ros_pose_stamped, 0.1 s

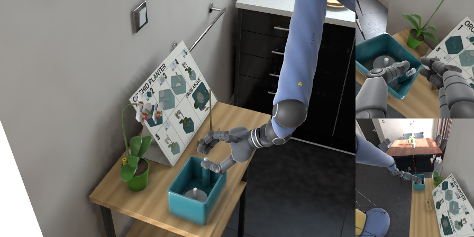R 871 21 156, 82 -6 -57, 24 -87 42, 24, tips 0 -24 176, 15 23 178, -15 22 178. Base. Camera 685 1084 1206, 19 -75 -64, -98 -21 -4
pose: {position: {x: 0.8709, y: 0.0208, z: 0.1564}, orientation: {x: 0.862, y: 0.209, z: 0.440, w: 0.139}}
gripper: {position: 0.0236}
thumb: {thumb_x: 0.0000, thumb_y: -0.0238, thumb_z: 0.1765}
index: {index_x: 0.0152, index_y: 0.0226, index_z: 0.1779}
middle: {middle_x: -0.0152, middle_y: 0.0220, middle_z: 0.1775}
base: {forward: 0.0000, left: 0.0000, turn_left: 0.000}

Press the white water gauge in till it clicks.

pose: {position: {x: 0.8683, y: 0.0373, z: 0.1604}, orientation: {x: 0.862, y: 0.209, z: 0.439, w: 0.139}}
gripper: {position: 0.0239}
thumb: {thumb_x: 0.0000, thumb_y: -0.0239, thumb_z: 0.1764}
index: {index_x: 0.0152, index_y: 0.0224, index_z: 0.1779}
middle: {middle_x: -0.0152, middle_y: 0.0224, middle_z: 0.1771}
